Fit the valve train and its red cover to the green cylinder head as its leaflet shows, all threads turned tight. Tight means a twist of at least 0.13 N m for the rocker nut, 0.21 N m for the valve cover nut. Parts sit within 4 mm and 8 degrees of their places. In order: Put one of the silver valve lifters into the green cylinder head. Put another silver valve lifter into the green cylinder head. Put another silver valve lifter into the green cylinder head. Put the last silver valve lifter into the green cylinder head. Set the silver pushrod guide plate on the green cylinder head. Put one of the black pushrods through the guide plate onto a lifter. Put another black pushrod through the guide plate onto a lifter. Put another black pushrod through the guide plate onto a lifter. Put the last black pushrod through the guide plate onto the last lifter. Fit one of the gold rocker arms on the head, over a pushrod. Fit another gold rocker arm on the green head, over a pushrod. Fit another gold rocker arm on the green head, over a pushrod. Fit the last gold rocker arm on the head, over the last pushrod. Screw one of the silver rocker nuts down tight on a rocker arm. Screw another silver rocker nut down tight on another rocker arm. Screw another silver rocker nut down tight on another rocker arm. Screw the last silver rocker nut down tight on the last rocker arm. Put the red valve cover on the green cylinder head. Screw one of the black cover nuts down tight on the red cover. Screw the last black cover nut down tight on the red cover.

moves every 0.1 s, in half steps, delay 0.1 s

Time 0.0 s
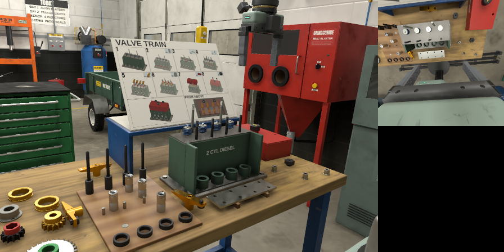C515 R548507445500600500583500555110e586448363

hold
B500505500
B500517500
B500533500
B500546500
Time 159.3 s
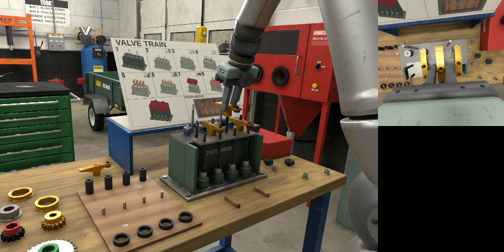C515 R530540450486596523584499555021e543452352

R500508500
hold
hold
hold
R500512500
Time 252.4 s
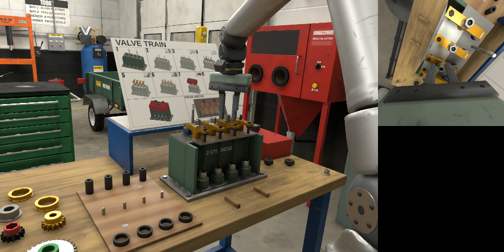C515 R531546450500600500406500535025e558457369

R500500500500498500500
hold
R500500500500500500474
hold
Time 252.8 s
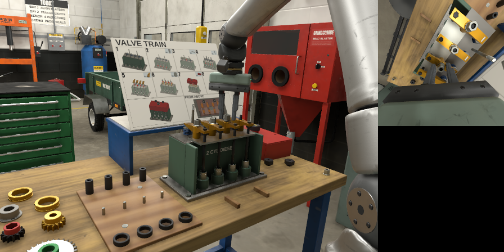C515 R531546450500600500405500531025e558457369

hold
hold
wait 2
R500500500500546500500
R500500500500590500500e478498493
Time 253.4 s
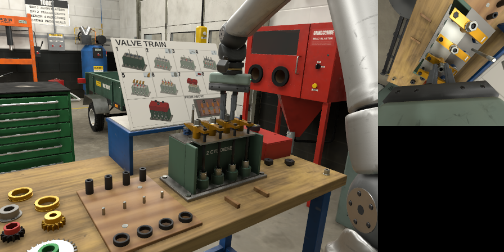C515 R531546450500600500406500535015e558457369

R500500500500602500500
R500500500500602500500
R500500500500602500500
R500500500500602500500
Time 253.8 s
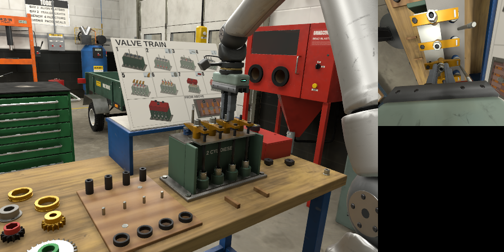C515 R531546450500600500459500591015e554457368

R500500500500604500500
R500500500500604500500
R500500500500602500500
R500500500500602500500
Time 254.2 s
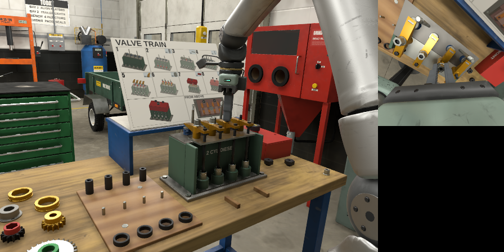C515 R531546450500600500536500593015e550457367

R500500500500604500500
R500500500500604500500
R500500500500602500500
R500500500500602500500
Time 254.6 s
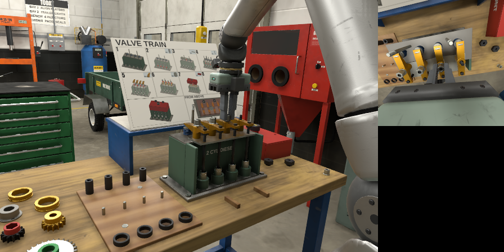C515 R531546450500600500592500539015e546457366

R500500500500604500500
R500500500500604500500
R500500500500602500500
R500500500500602500500
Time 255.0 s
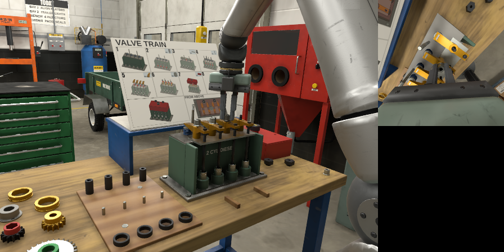C515 R531546450500600500592500461015e542458365

R500500500500604500500
R500500500500604500500
R500500500500602500500
R500500500500602500500
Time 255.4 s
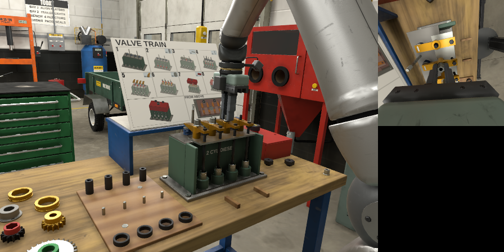C515 R531546450500600500537500407015e538459365

R500500500500604500500e468508496
R500500500500604500500
R500500500500602500500
R500500500500596500500
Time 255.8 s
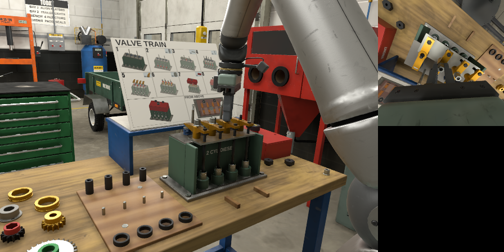C515 R531546450500600500459500409015e532460364

R500500500500566500500
R500500500500530500510
hold
hold
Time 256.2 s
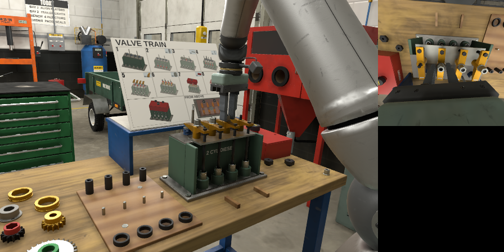C515 R531546450500600500426500433025e528462363

R500500500500500500500
R500500500500494500500
R500500500500456500500
R500500500500416500500
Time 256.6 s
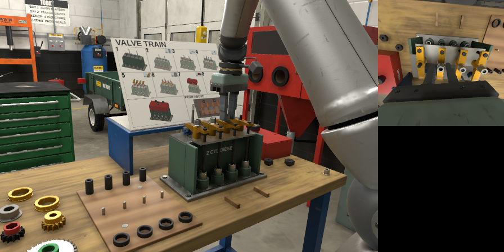C515 R531546450500600500430500428025e528462363

R500500500500400500500
R500500500500398500500
R500500500500396500500
R500500500500396500500
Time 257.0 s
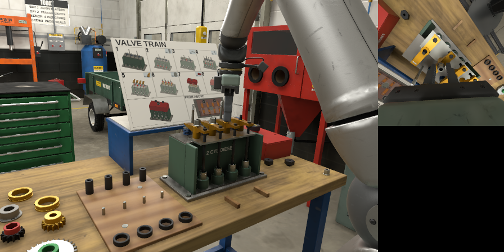C515 R531546450500600500499500400025e534460364

R500500500500398500500
R500498500500398500500
R501500498500396500500
R500500500500396500500
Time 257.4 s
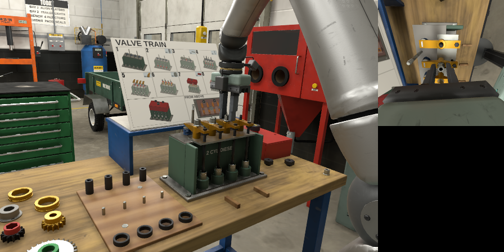C515 R531546450500600500571500430025e539458365

R500500500500398500500
R500500500500398500500
R502500501500396500500
R502500501500396500500
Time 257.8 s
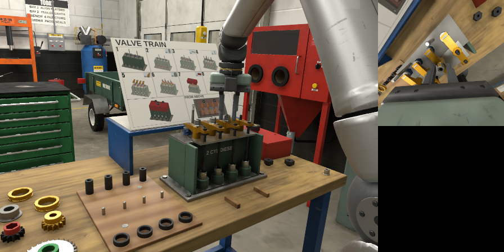C515 R531546450500600500600500502025e544457366

R500500500500398500500
R500500500500398500500
R500500500500398500500
R500500500500398500500
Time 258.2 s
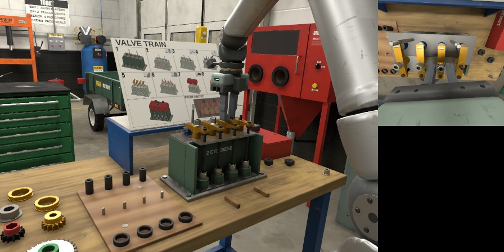C515 R531546450500600500568500573025e548457367

R500500500500396500500
R500500500501396498500
R500500500500398500500
R500500500500398500500
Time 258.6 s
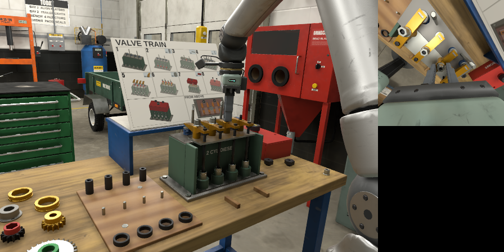C515 R531546450500600500495500600025e552457368

R500500500500396500500
R498500499500396500500
R500500500500398500500
R500500500500404500500
